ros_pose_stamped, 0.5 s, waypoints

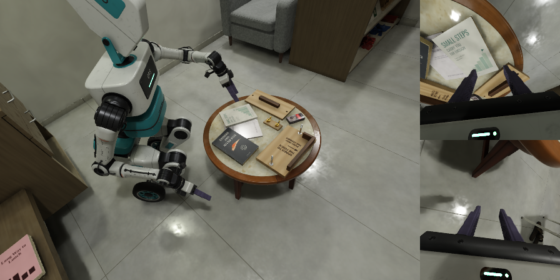R 334 -323 322, 57 0 -82, 71 -49 50, 50. L 510 216 518, 39 -8 -92, -4 99 -11, 70. Base. Camera 539 -796 1364, -15 62 -77, 99 6 -14
right_pose: {position: {x: 0.3335, y: -0.3226, z: 0.3219}, orientation: {x: 0.824, y: 0.480, z: 0.260, w: 0.152}}
right_gripper: {position: 0.0496}
left_pose: {position: {x: 0.5096, y: 0.2161, z: 0.5182}, orientation: {x: -0.030, y: 0.979, z: -0.048, w: 0.197}}
left_gripper: {position: 0.0705}
base: {forward: 0.0000, left: 0.0000, turn_left: 0.000}

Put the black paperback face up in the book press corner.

right_pose: {position: {x: 0.3332, y: -0.3228, z: 0.3220}, orientation: {x: 0.824, y: 0.480, z: 0.260, w: 0.152}}
left_pose: {position: {x: 0.5209, y: 0.1309, z: 0.4946}, orientation: {x: 0.040, y: 0.975, z: -0.045, w: 0.212}}
